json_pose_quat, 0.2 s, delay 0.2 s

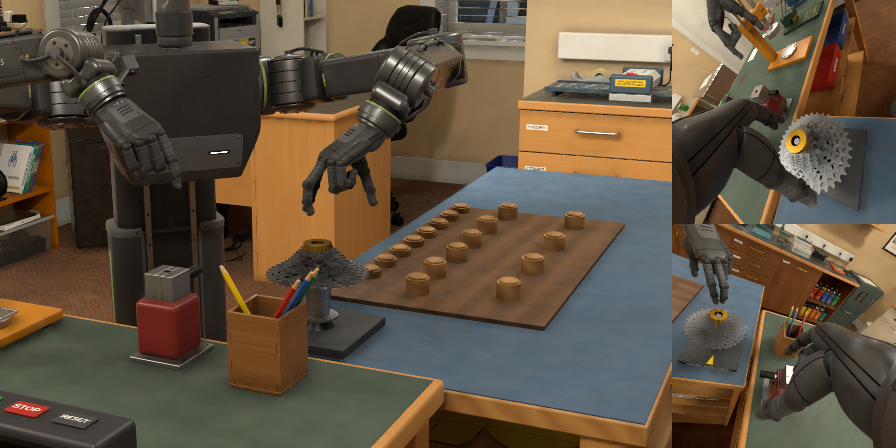R 510 -134 247, -12 27 -96, 92 39 0, 48, tips 12 -2 105, 12 80 105, 5 37 62, -8 34 55, -18 32 50. L 550 119 194, 1 0 -100, -2 100 0, 81, tips 13 10 103, 20 -89 104, 5 -89 106, -8 -34 55, -18 -33 50. Base. Camera 1916 -416 557, -90 35 -26, 36 93 -1
{"right": {"position": [0.510, -0.134, 0.247], "rotation": [0.125, -0.547, -0.824, -0.082], "gripper": 0.048, "thumb": [0.012, -0.002, 0.105], "index": [0.012, 0.080, 0.105], "middle": [0.005, 0.037, 0.062], "ring": [-0.008, 0.034, 0.055], "little": [-0.018, 0.032, 0.050]}, "left": {"position": [0.550, 0.119, 0.194], "rotation": [0.004, -0.008, 1.000, 0.002], "gripper": 0.081, "thumb": [0.013, 0.010, 0.103], "index": [0.020, -0.089, 0.104], "middle": [0.005, -0.089, 0.106], "ring": [-0.008, -0.034, 0.055], "little": [-0.018, -0.033, 0.050]}, "base": [0.000, 0.000, 0.000]}

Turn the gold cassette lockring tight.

{"right": {"little": [-0.017, 0.033, 0.049]}, "left": {"position": [0.541, 0.159, 0.214], "rotation": [0.001, -0.179, 0.984, 0.000], "middle": [0.005, -0.090, 0.106], "little": [-0.018, -0.033, 0.049]}}
